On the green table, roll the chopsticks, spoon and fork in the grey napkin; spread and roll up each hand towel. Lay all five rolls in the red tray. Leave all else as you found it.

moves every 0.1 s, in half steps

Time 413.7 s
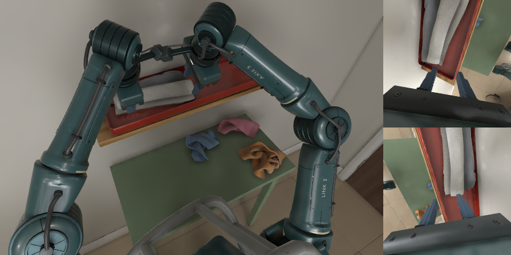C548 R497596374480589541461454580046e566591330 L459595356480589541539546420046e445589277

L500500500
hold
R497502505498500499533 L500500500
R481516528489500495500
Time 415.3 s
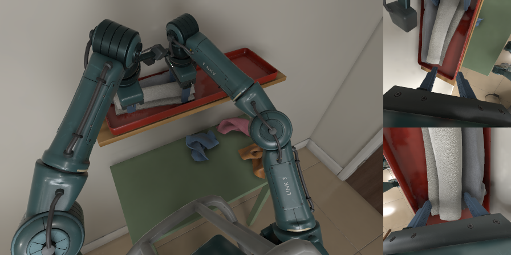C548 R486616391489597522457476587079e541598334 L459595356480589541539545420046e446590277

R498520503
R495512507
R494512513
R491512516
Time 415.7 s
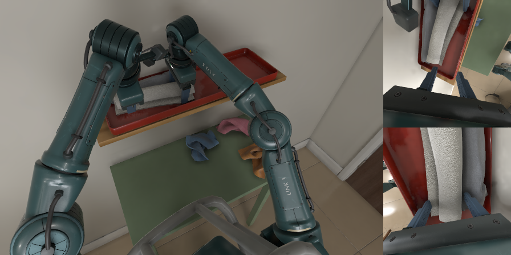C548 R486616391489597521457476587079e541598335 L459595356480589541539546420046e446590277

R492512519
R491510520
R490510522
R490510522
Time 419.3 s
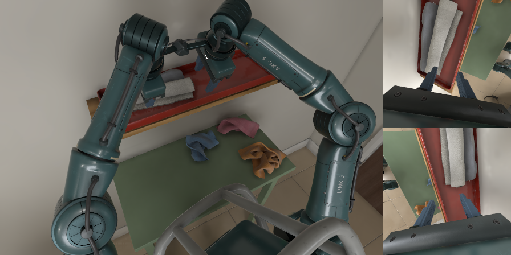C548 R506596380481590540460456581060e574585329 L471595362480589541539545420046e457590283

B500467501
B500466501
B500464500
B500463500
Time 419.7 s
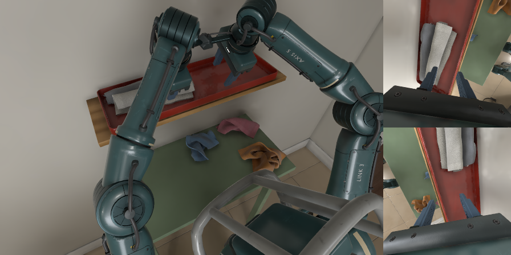C548 R520596386481590540460456581060e587585335 L484595369480589541539545420046e470590289

B500462500
B500462500
B500462500
B500464500
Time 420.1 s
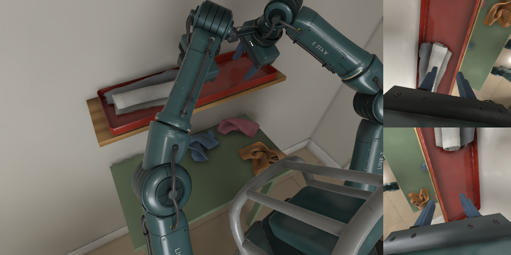C548 R535596394481590539460456581060e602585342 L499595376480589541539545420046e485590296

B500466500
B500468500
B500470501
B500473501
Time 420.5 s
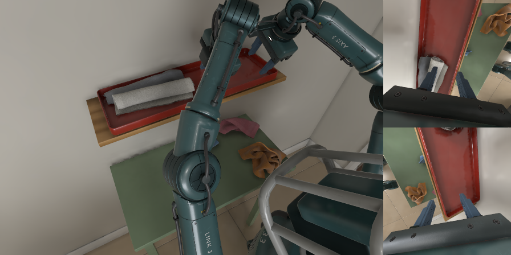C548 R546596399481590539460456581060e615585349 L510595382480589541539545420046e497590303

B500477500
B500481500
B500485500
B500489500
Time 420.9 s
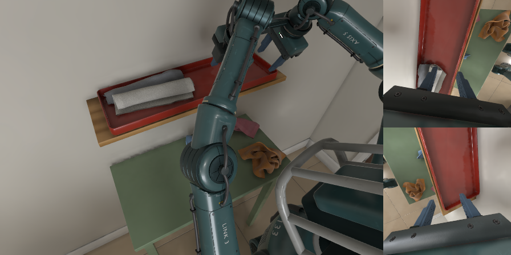C548 R553596403481590539460456581060e623585352 L518595385480589541539545420046e505590306

B500493500
hold
hold
hold
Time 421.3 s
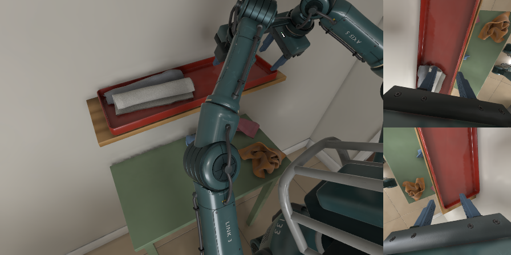C548 R555596403481590539460456581060e624585353 L519595386480589541539545420046e507590307

hold
hold
L510514471501492496494
L522528440501484491500
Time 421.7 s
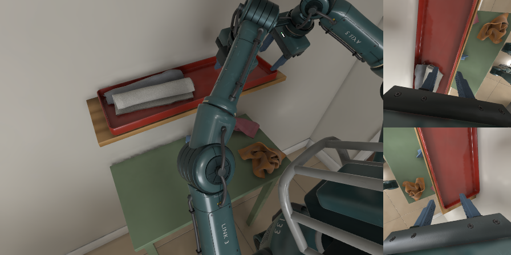C548 R555596404481590539460456581060e624585353 L521597382480589540543545422040e504589305

L523532424503480488500
L525536428503478488500e447486447
L518556445503474488500e454494457
L510578464503470485500e456504472
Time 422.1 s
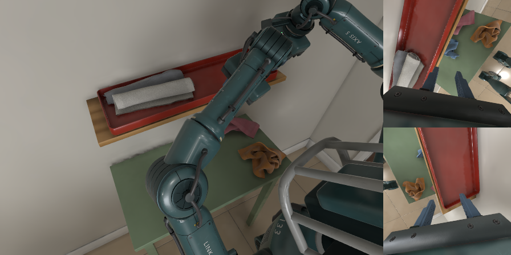C548 R555596403481590539460456581060e624585353 L525607368480590540560543433040e491586294

L505590472504466483500e458510481
L505590472504466483500e464508482
L506588473504466483500e470508484
L505588475504466483500e475508487
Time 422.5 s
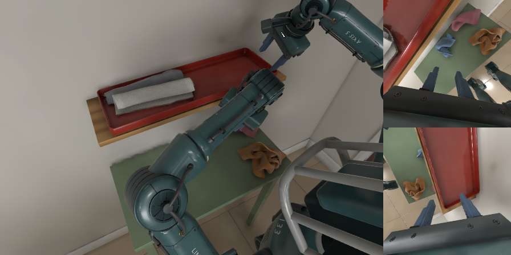C548 R555596403481590539460456581060e624585353 L526627363481590538580537452040e483588290

L500586486503466485500
L496582495501466484500
L493580503501466484500
L491580503500466486500e492512512
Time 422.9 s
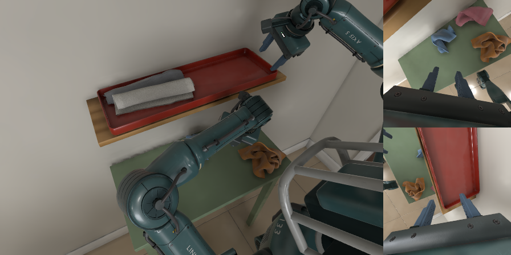C548 R555596404481590539460456581060e624585353 L525645362482592535593527475040e479591291

L492580502500466486500e495510511
L494580501501466484500e494514515
L493580503501466484500e492516519
L491578506500466486500e494518523
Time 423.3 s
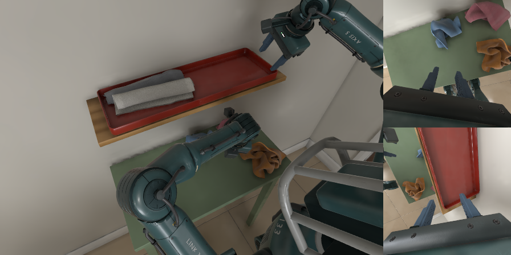C548 R555596403481590539460456581060e624585353 L523662362484594531599516500040e478594295

L487574515500466486500e498520528
L485568526499468487500
L483566532496468488500
L482566534496468488500
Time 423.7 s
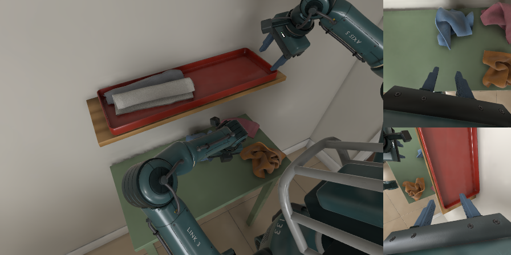C548 R555596403481590539460456581060e624585353 L520675367486595526597508521040e478599302

L479564534496468488500
L481564535496468488500e501534534
L479564544493468485500e503542541
L478558550490470486500
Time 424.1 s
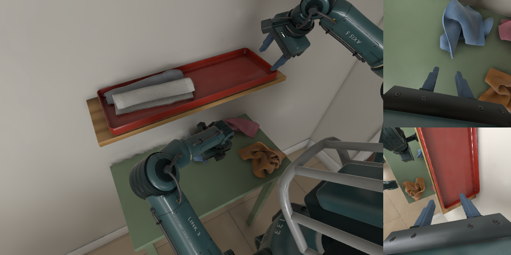C548 R555596403481590539460456581060e624585353 L516691377491598518588499547040e478608310

L483536535493482493500
L495512511
hold
hold
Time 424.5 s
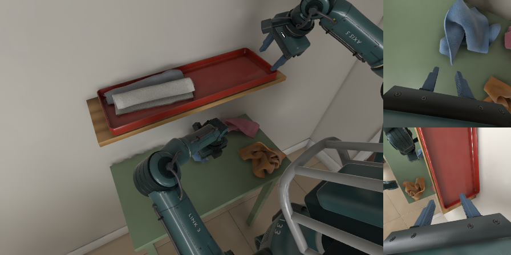C548 R555596403481590539460456581060e624585353 L514694380492598515586499551040e478612314

hold
hold
hold
L500498500
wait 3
L495514514498500499488
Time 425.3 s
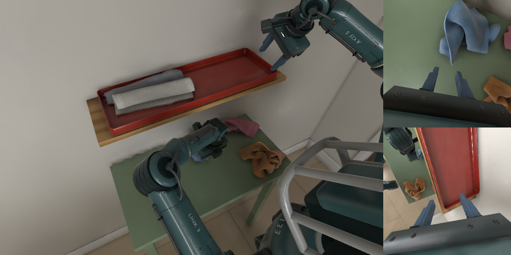C548 R555596404481590539460456581060e624585353 L514694380492598516586499551040e478612314

L494530527497500498500
L493538532495500497500
L491536530497500498500
L493534522498500499500
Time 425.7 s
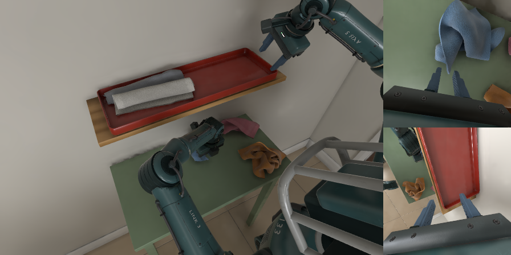C548 R555596404481590539460456581060e624585353 L513701386494599513586499551028e479619319

L495530514
L497518508
hold
hold
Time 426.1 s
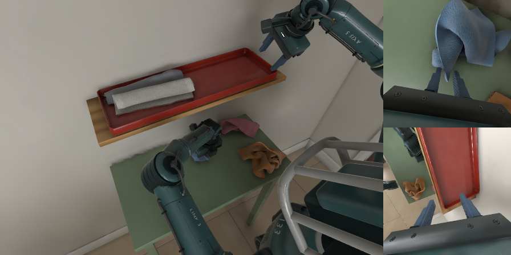C548 R555596403481590539460456581060e624585353 L512705388494599512586499551028e480622321

hold
L503506499500500500497
L503510499e507500505
L503514499
L503512502
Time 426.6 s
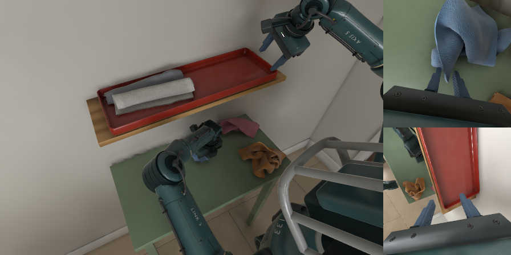C548 R555596404481590539460456581060e624585353 L512707388494599512586499551028e480623321

hold
hold
L501500498
hold
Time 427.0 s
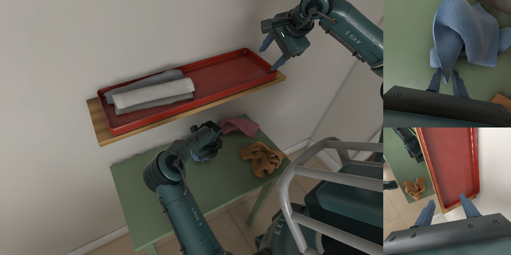C548 R555596404481590539460456581060e624585353 L513708388494599512586499551025e481623322

hold
hold
L500500500500500500494
hold
L500500500500500500494
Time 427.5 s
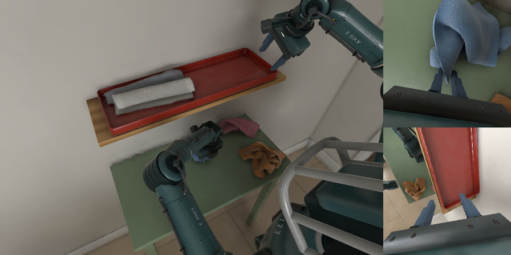C548 R555596404481590539460456581060e624585353 L513708388494599513586499551019e481623322

hold
L500500500500500500495
hold
L500500500500500500497
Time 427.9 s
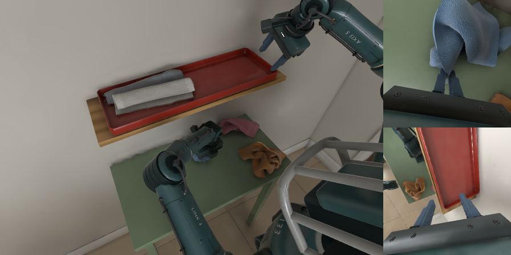C548 R555596404481590539460456581060e624585353 L513708388494599513586499551010e481623322

hold
L500500500500500500497
hold
hold
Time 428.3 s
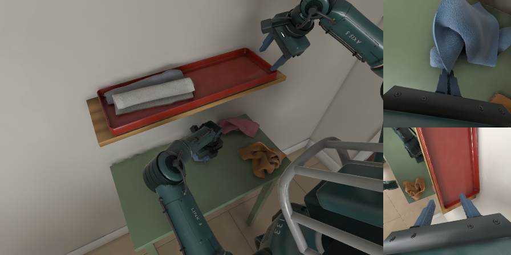C548 R555596404481590539460456581060e624585353 L513708388494599513586499551003e481623322

hold
hold
L500500500500500500504
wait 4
R515506479500500500491 L501468488501510503500
R528512456499500502500 L503438475502520504500
R536518444497498505500 L504430466503528507500
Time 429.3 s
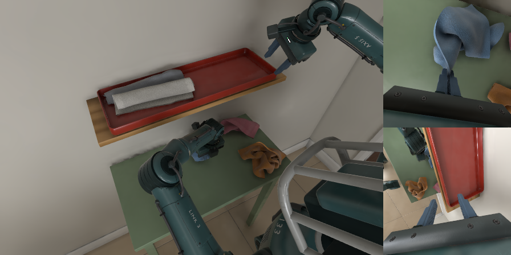C548 R559598397480590539461456581051e630585352 L513699384493599515590500543003e479619319

R533528445493496507500 L503444461502534508500e487454462
R532536447489494509500 L503450461503536509500
R532538447489494509500e569530513 L502448458503536509500
R524550458488492511500e563544529 L502444455502536511500
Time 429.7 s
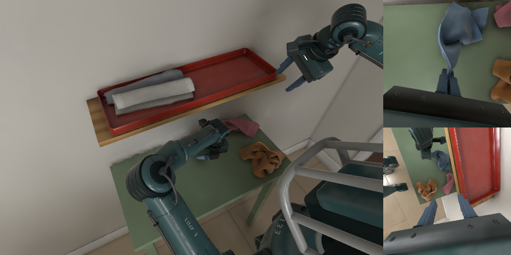C548 R566606386472591532460459582051e645589353 L513688375490598519598506517003e476610310

R514566473485492514500e556556538 L498444453502536511500
R511574481484492516500e552560533 L498444453502536511500
R509572480485492514500 L498442453502536511500
R510572478485492514500 L498442453501536513500
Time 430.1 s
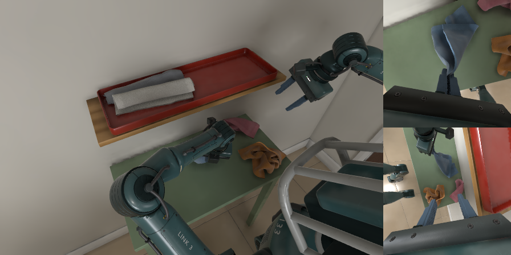C548 R568621381461590520459463584051e657601359 L513675365488596525598515491003e471603299

R507572478484492516500 L497442454499536512500
R501564484484492516500 L494444462499532509500
R493554488485492514500 L491446474497530508500
R488552489485494514500 L487446479496528509500e491488467
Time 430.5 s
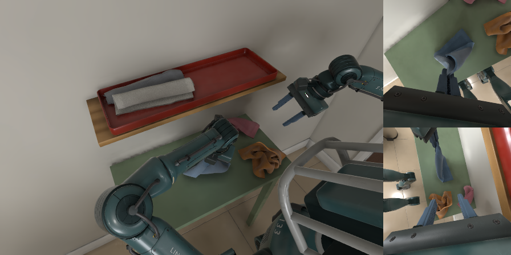C548 R568635378450586508458468585051e665613362 L511663358487596527592521467003e467600290

R488552492483494515500 L487446479496528509500e493488468
R488552492483494515500 L489444478496530509500e493492468
R487552491485494514500 L487446479497530508500e491494470
R488552489485494514500 L487446479497528508500
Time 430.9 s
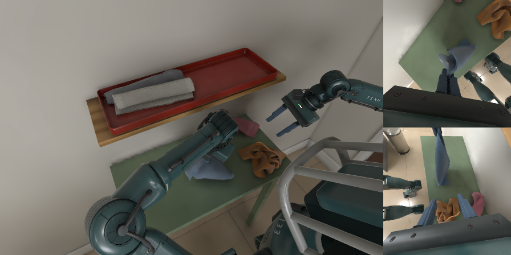C548 R565646376440580496458473587051e669621364 L509651353487595528581526448003e466598283

R488548489485494514500 L487446479496528509500
R481544489487494515500 L490450483496528509500
R473538486488496514500 L489452488497526508500
R470534484489496512500 L488454492497526508500
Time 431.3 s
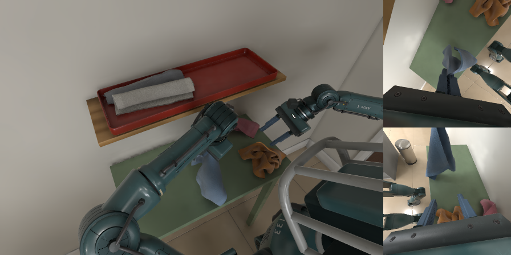C548 R560655374433573486457478588051e671628366 L506640350487595528567530432003e464598278

R470534484489496512500e492508509 L488454492495526507500
R470534484489496512500 L488454492494526508500
R469532486489498512500 L487454491496526509500e504492491
R469534486489498512500 L488454492497528508500e502490489
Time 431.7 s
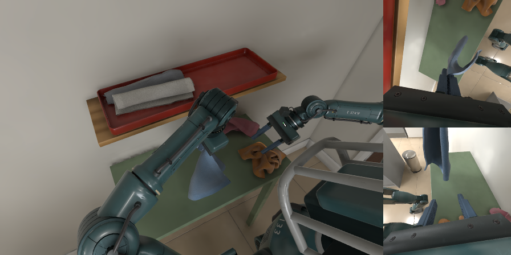C548 R553663371427565479457481588051e669630368 L504630348486595528551531419003e464597277

R473532486489496512500 L488458492497526508500e503494492
R484520491493498507500 L493474495
L498492499499506502500
hold
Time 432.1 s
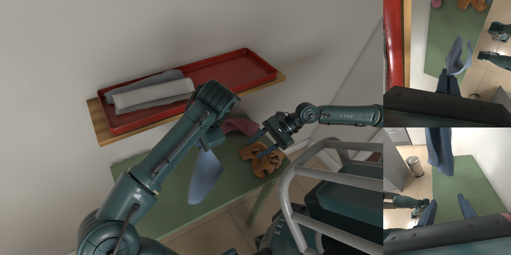C548 R550666369424561475457483589051e667632370 L503626347486595528542531414003e465596276

R500500500
L500500500
hold
hold
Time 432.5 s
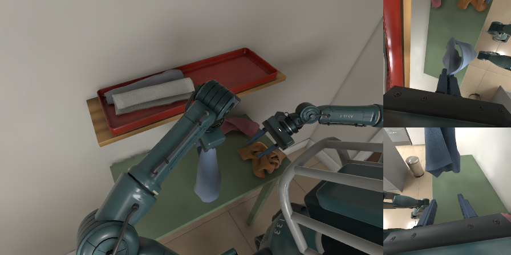C548 R550666369424561475457483589051e667632370 L503626347487595528542531414003e465596276

hold
hold
hold
hold
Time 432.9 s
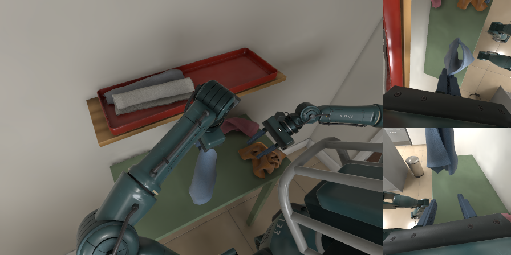C548 R550666369424561475457483589051e667632370 L503626347487595528542531414003e465596276

hold
hold
hold
hold
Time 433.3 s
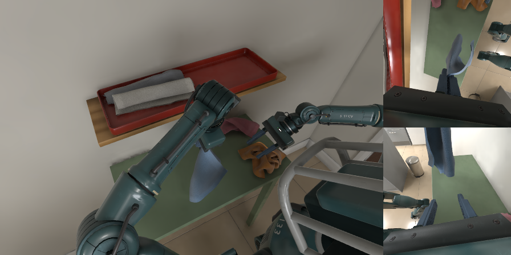C548 R550666369424561475457483589051e667632370 L503626347487595528542531414003e465596276

hold
hold
hold
hold
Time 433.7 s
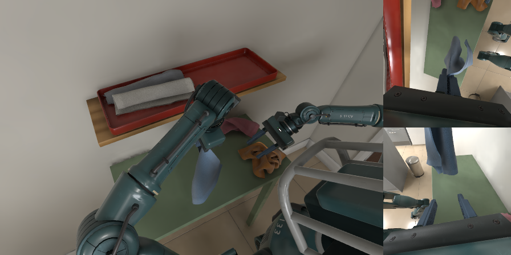C548 R550666369424561475457483589051e667632370 L503626347487595528542531414003e465596276

hold
hold
hold
hold
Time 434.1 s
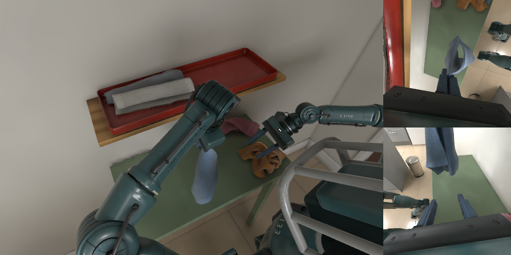C548 R550666369424561475457483589051e667632370 L503626347487595528542531414003e465596276

hold
hold
hold
hold
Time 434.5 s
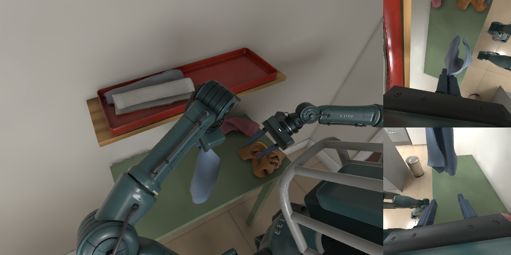C548 R550666369424561475457483589051e667632370 L503626347487595528542531414003e465596276

hold
hold
hold
hold
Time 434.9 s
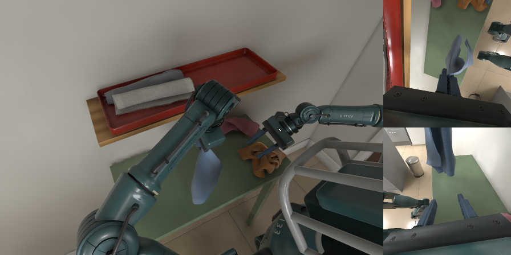C548 R550666369424561475457483589051e667632370 L503626347487595528542531414003e465596276

hold
hold
hold
hold
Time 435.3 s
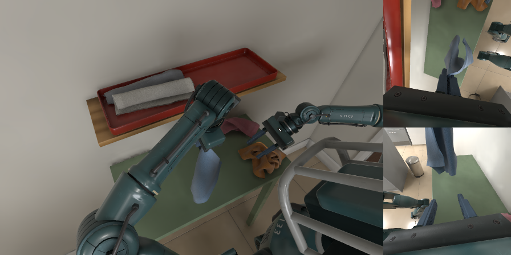C548 R550666369424561475457483589051e667632370 L503626347487595528542531414003e465596276

hold
hold
hold
hold
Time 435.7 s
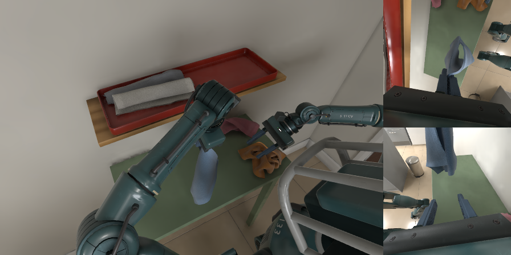C548 R550666369424561475457483589051e667632370 L503626347487595528542531414003e465596276

hold
hold
hold
hold
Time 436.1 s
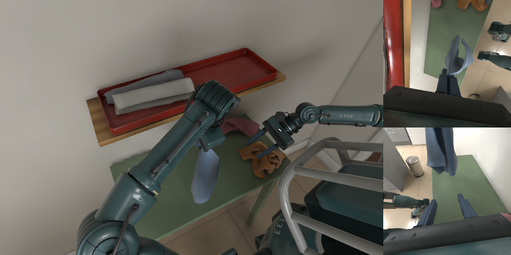C548 R550666369424561475457483589051e667632370 L503626347487595528542531414003e465596276

hold
hold
hold
hold
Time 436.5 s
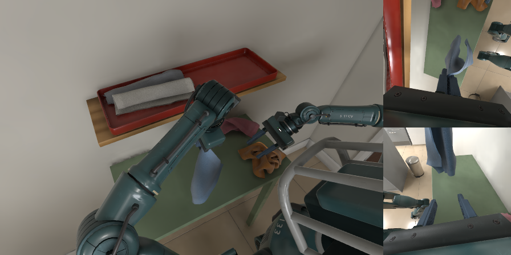C548 R550666369424561475457483589051e667632370 L503626347487595528542531414003e465596276

hold
hold
hold
hold
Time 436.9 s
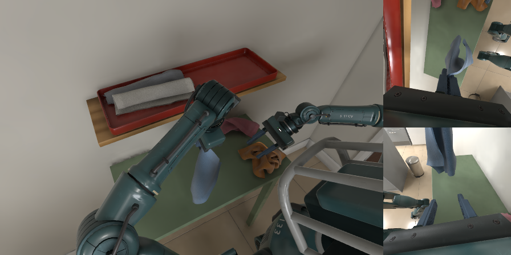C548 R550666369424561475457483589051e667632370 L503626347487595528542531414003e465596276

hold
hold
hold
hold
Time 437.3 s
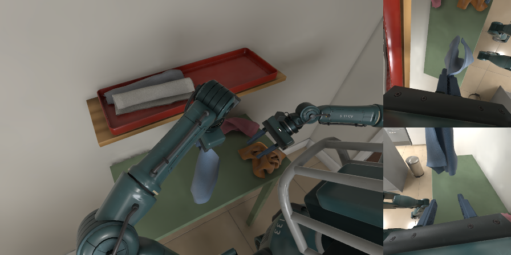C548 R550666369424561475457483589051e667632370 L503626347487595528542531414003e465596276

hold
hold
hold
hold
